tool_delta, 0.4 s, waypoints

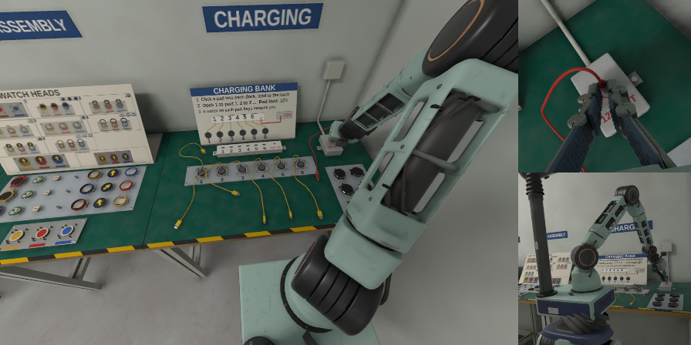R 333 578 631, 14 77 62, 97 3 -25, 10. Base. Camera 650, 0 79 61, 100 0 0

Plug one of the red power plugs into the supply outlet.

R494500506500500500490 B500500500
